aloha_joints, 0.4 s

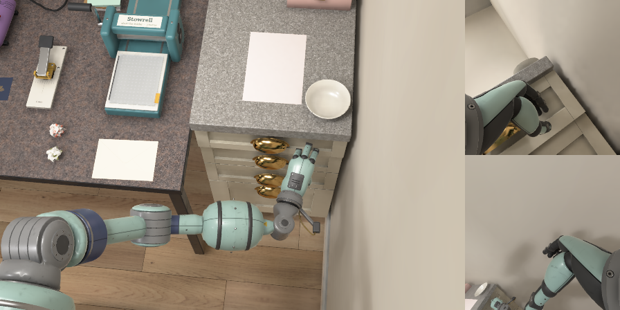R joints 62 40 -22 136 69 -84 100, 447 -75 475, 6 86 -51, 100 -8 -1, 96, tips 15 -12 123, 21 106 124, 4 106 125, -13 107 122. L joints 19 25 -6 61 -65 -71 100, 543 630 15, 16 76 -63, -13 -62 -78, 20, tips 16 -30 125, 24 -63 126, 6 -66 126, -10 -40 66. Torso joints 367. Camera 501 -22 1455, -10 40 -91, 99 11 -6
[0.333, 0.435, -0.108, 1.070, -1.141, -1.247, 1.745, 0.21, 0.016, -0.030, 0.125, 0.024, -0.063, 0.126, 0.006, -0.066, 0.126, -0.010, -0.040, 0.066, 1.074, 0.707, -0.389, 2.368, 1.205, -1.459, 1.740, 1.00, 0.015, -0.012, 0.123, 0.021, 0.106, 0.124, 0.004, 0.106, 0.125, -0.013, 0.107, 0.122, 0.367]

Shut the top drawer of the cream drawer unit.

[0.352, 0.460, -0.097, 1.019, -1.130, -1.204, 1.768, 0.20, 0.015, -0.030, 0.125, 0.024, -0.064, 0.126, 0.007, -0.064, 0.126, -0.010, -0.040, 0.066, 1.079, 0.701, -0.396, 2.366, 1.201, -1.462, 1.742, 1.00, 0.015, -0.012, 0.123, 0.021, 0.106, 0.124, 0.004, 0.106, 0.125, -0.013, 0.107, 0.122, 0.367]
